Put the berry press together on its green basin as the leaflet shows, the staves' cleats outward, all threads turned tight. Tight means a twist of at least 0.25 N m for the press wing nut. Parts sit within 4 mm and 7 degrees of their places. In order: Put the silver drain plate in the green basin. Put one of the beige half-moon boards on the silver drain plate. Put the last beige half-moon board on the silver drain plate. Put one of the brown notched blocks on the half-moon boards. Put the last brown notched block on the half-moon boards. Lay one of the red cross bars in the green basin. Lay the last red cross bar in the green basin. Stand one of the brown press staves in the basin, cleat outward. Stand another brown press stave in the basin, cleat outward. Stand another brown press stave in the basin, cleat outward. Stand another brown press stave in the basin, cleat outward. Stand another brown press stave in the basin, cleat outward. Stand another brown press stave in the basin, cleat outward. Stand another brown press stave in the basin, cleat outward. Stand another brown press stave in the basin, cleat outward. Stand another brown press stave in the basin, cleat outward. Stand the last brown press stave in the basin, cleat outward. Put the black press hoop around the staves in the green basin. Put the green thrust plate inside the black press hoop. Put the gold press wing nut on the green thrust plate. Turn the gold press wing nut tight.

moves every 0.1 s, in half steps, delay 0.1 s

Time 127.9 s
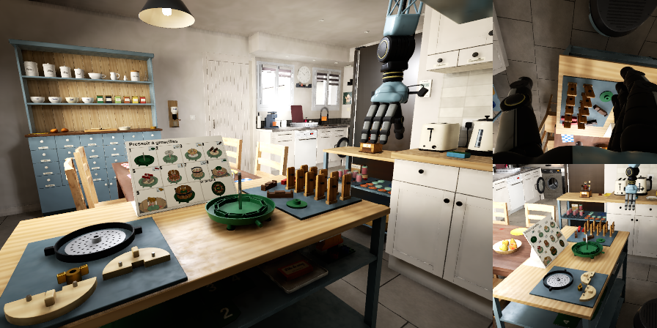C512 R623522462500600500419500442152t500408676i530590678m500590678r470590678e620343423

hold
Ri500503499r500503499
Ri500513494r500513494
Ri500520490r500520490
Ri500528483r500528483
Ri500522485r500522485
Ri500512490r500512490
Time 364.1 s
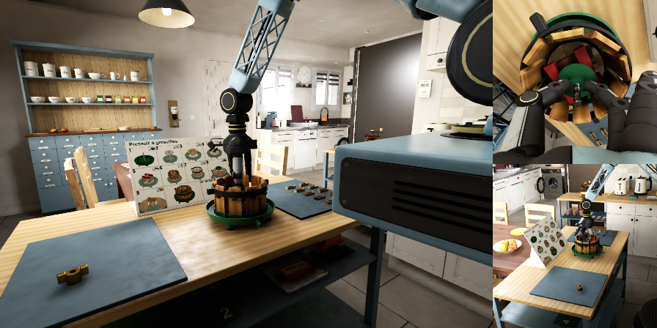C512 R494560458501600501505499600020t500481675i530619662m500525678r470608670e545399409

Rt500522490i500504496m500463484r500505496
Rt500508497i500501499m500487496r500501500
Rt500499500i500500501m500499500r500498501
R501496498m500500499
Ri500501499m500500499r500498501
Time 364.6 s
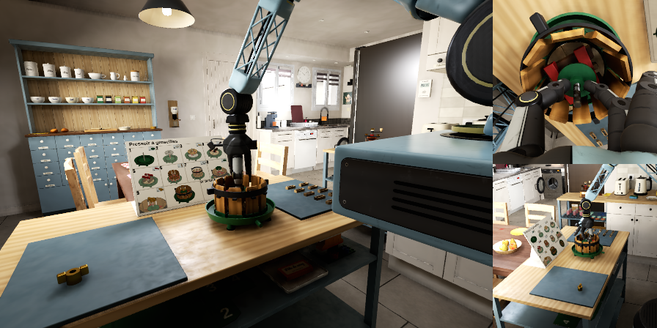C512 R494561458501600501505499600023t500480675i530619662m500526678r470609669e545399409

Rt500500499m500500499r500500501
Rt500497500m500502500
Rt500490500i500502499m500506500r500505497
R500496500t500484500i500503497m500510500r500509493
R500484500i500503497r500511492
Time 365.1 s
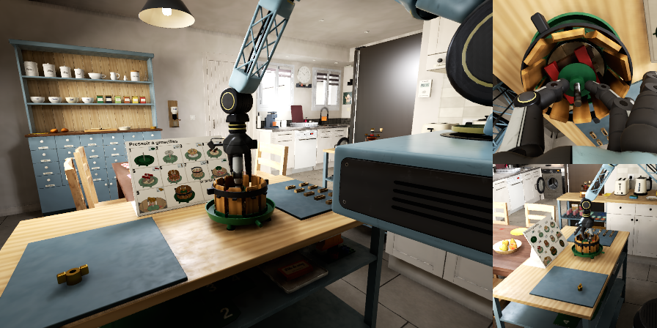C512 R494560458501600501505499600030t500477675i530620661m500530678r470609670e545399409

R500468500t500491500i500503497m500504500r500507494
R500448500500498500500m500499500r500505496
R500432500500494500500r500507494
R497410496500488500500m500498500r500507494e537456468
R490394490498486499500i500505496
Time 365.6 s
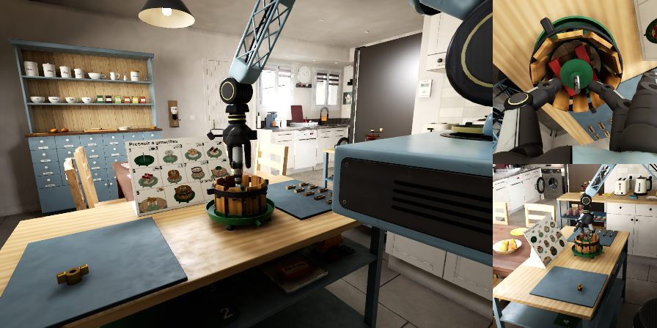C512 R494551458501600501503499600050t500463675i530620661m500536678r470620661e548394405

R462402464498482499500m500499500
R433428435498480499500
R409464411498480499500
R400488402500480500500
R400500399500480500500e454504476
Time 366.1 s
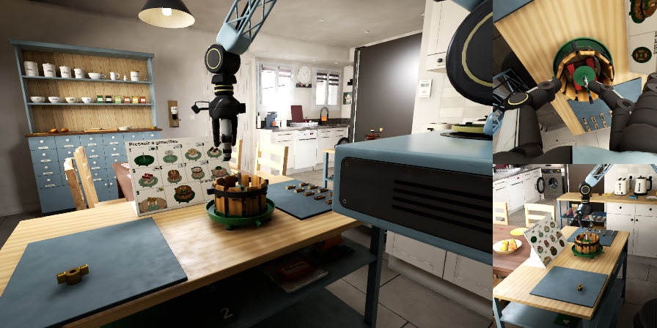C512 R483530447501600501487499599049t500463675i530625657m500535678r470625657e551384393

R400500399499480502500
R399500399497480501500
R400500399497480501500
R399502396500480500500
R399504399500480500500
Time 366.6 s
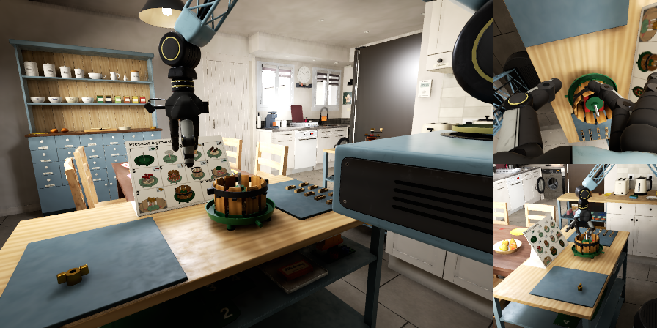C512 R457530421500600501470500595048t500463675i530625657m500535678r470625657e538386387

R403516401499480502500
R403532406499480502500e431538489
R408552408499480502500e424550494
R413568413499480502500
R422586420499480502500
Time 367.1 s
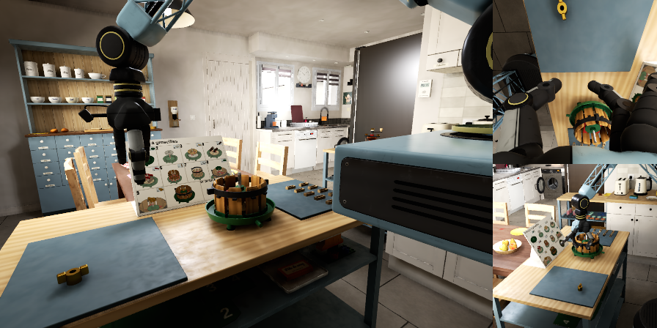C512 R431536396501600501453500588048t500463675i530625657m500535678r470625657e520394382

R429598429499480502500
R434602433499480502500
R438598438499482502500
R447584447499484502500
R460566461501488503500
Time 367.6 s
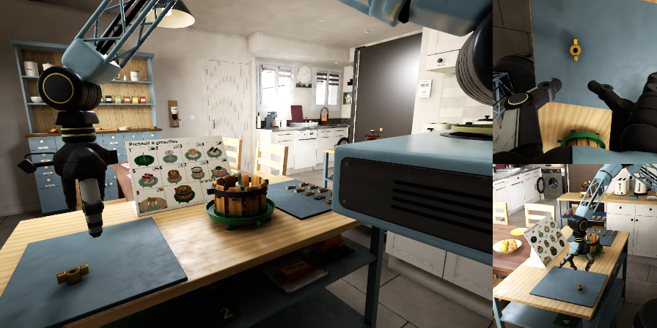C512 R413560377501600499439501579048t500463675i530625657m500535678r470625657e498413378

R475544475501492503500e472538494
R485526485
R494518494
R496516495
R497516496
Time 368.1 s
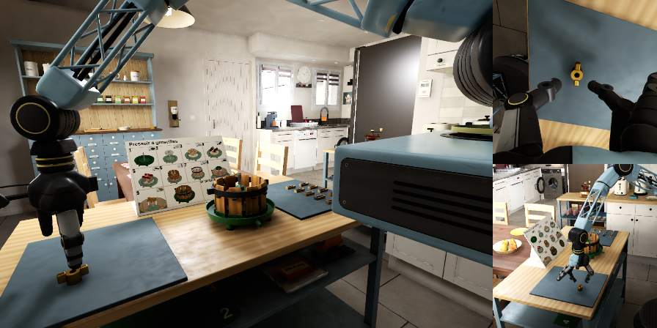C512 R406571371500600500434500575048t500463675i530625657m500535678r470625657e490423376

R498516499
hold
R500504500
hold
hold
hold
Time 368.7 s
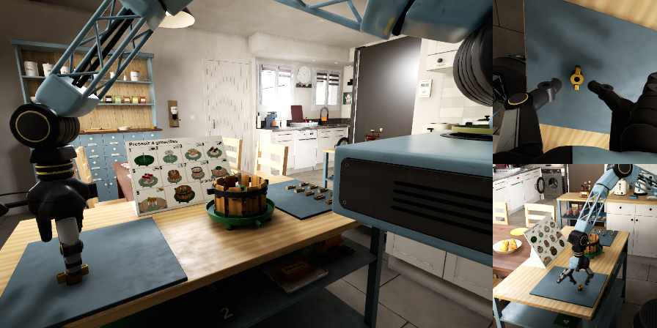C512 R405575370500600500434500575048t500463675i530625657m500535678r470625657e489425376

R496512503t500503500m500497500
R494526503t500504500m500495500
R495534504500502500500t500504500
R497532501t500504500m500496500
R500526500t500504500m500496500
R500518500t500504500m500496500
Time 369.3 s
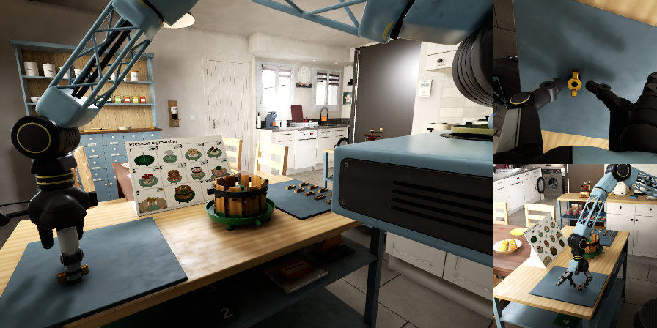C512 R405580371500600500435500576040t500467675i530625657m500530678r470625657e486430376

R499508502t500504500m500496500
R502502501t500504500m500496500
Rt500504500m500496500
Rt500504500m500496500
R500500500t500504500m500496500
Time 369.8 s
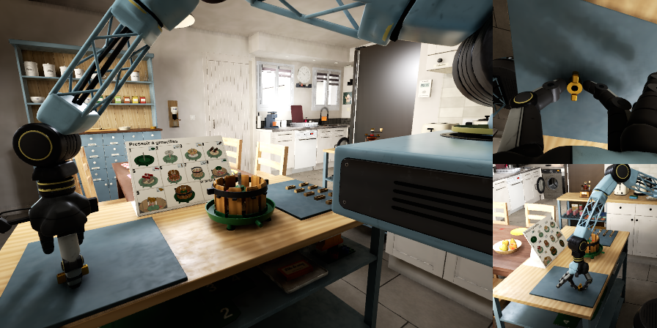C512 R404583371500600500434500576029t500473675i530625657m500524678r470625657e485431376

Rt500504500m500499500
Rt500509497i500498502m500485495r500497503
Rt500518493i500494505m500470487r500493506
Rt500526488i500493506m500459478r500493506
R502498501t500526488i500492506m500460478r500492506
R502488501t500528487i500492506m500459477r500492506
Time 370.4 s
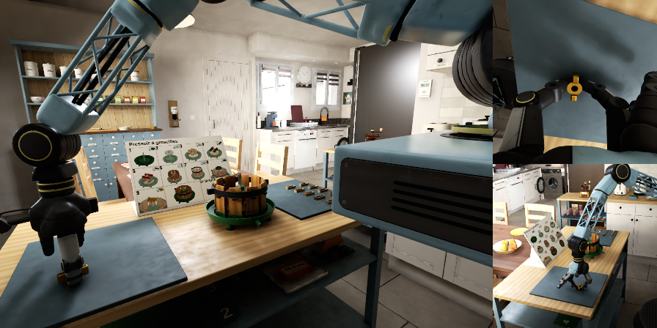C512 R404583371500600500434500576021t500476675i530620661m500520677r470619662e485431376

R503478504t500525489i500492506m500462480r500492506
R506472506t500520493i500492505m500469486r500492505
R510470510500496500500t500514495i500492505m500476490r500492505
R517460518500484500500t500516494i500492505m500474489r500492505
R527446530500470500500t500519492i500492505m500470486r500492505
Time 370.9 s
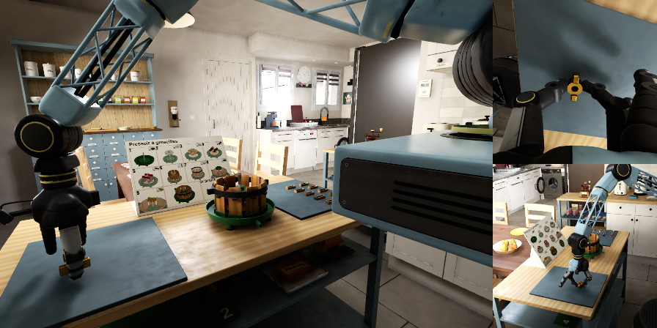C512 R406578372500600500434500575021t500476675i530608669m500521677r470607670e488427376

R540422544498454499500t500523491i500492505m500465483e559450551
R551406554499442497500t500525489i500495503m500461480r500497501e576442561
R558394562498434499500t500528487m500457476r500499500
R560392566498428499500t500529486m500456474r500499500
R566394571499428497500r500497501
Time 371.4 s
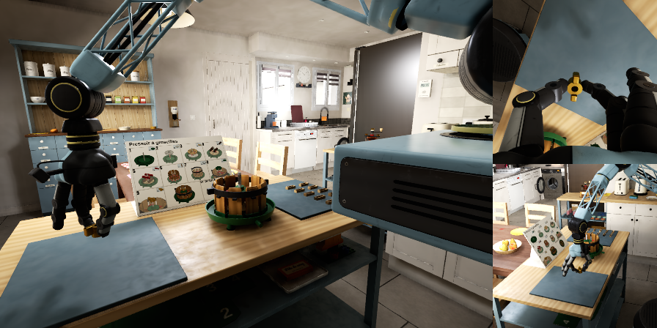C512 R416559383500600500409500542020t500477675i530599675m500520677r470599674e504414388

R571404579499428497500m500456475
R578424584499428497500r500496501
R583442591498430499500e602472559
R589464597498432499500e599486561
R592478601501432498500e597494560
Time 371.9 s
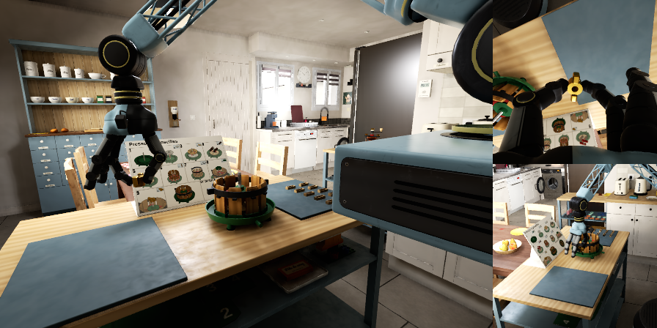C512 R435537403500600500402500479020t500477675i530599675m500520677r470595676e529402401

R593492602501430498500
R595498602499430497500
R597502603498428499500
R597504603500428500500e600518555
R597506603500428500500e599524552
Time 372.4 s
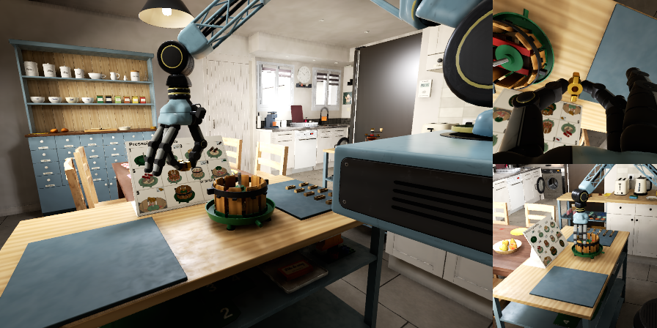C512 R459535429501600500433501426020t500477675i530599675m500520677r470594676e554402416

R595508602501430498500e597528547
R583508591500438500500
R571506576500446500500
R551504554500462500500
R532504537503476499500
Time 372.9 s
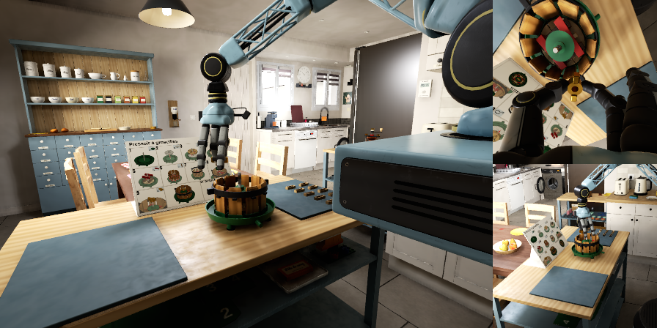C512 R481536453500600501484500401020t500477675i530599675m500520677r470594676e578409427

R518504521503488499500
R513508514
R509512509
R504514505
R500510500
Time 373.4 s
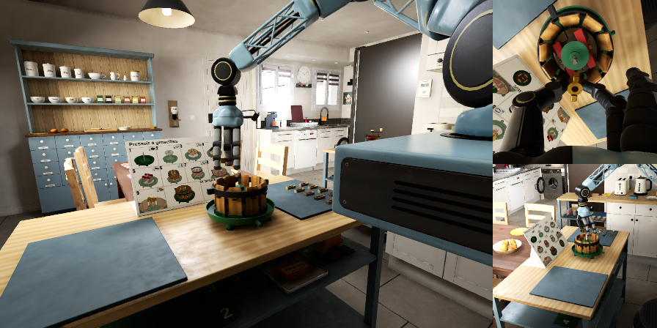C512 R487538459500600501496502400020t500477675i530599675m500520677r470594676e582411429

R500504500
hold
hold
Ri500506496r500505498
Ri500515490r500515492
Ri500518489r500518490
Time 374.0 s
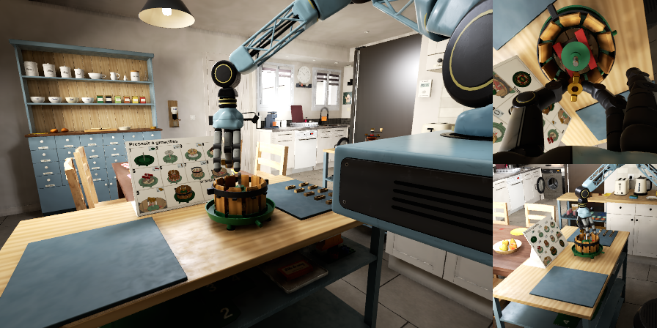C512 R487540460500600502496502400020t500477675i530600675m500520677r470595676e582412430

Ri500517488r500518489
Ri500515488r500516489
Rr500512491
Rr500510492
hold
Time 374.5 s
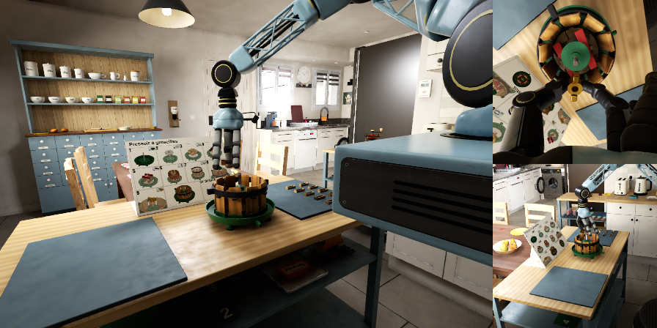C512 R487540460500600502496502400020t500477675i530624658m500520677r470620660e582412430

hold
R509502500499500502500
R519504499497500501500
R530508500496500500500
R534510500496500500500e530508507
